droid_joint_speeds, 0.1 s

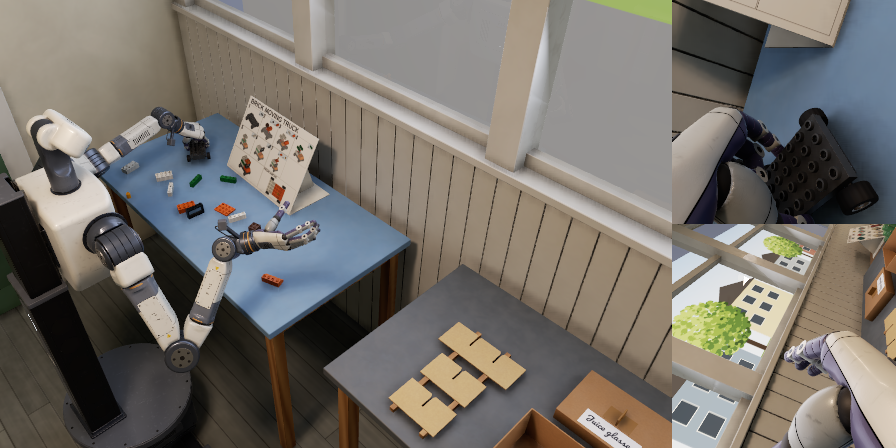R joints 1 28 22 137 -26 -53 140, 481 -470 366, 93 -1 36, -2 -100 1, 96, tips 15 -12 123, 21 106 124, 4 106 125, -13 107 122, -28 104 102. L joints 45 43 -22 66 51 -61 -39, 697 473 42, 19 32 -93, -87 50 0, 39, tips 15 -9 125, 15 -82 126, 6 -44 67, -10 -40 59, -21 -40 54. Torso joints 578. Base. Camera -291 -1488 1410, 51 57 -65, 74 -67 -2

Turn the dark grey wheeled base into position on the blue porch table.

[0.01, 0.00, -0.01, -0.01, 0.00, 0.00, 0.00, 0.00, 0.000, 0.000, 0.000, 0.000, 0.000, 0.000, 0.000, 0.000, 0.000, 0.000, 0.000, 0.000, 0.000, 0.000, 0.000, -0.08, -0.10, -0.06, 0.40, -1.09, -0.32, 1.61, 0.75, 0.000, 0.000, 0.000, 0.000, 0.000, 0.000, 0.000, 0.000, -0.009, 0.000, 0.000, 0.000, 0.000, 0.000, 0.000, 0.000, 0.000, 0.000, 0.00]
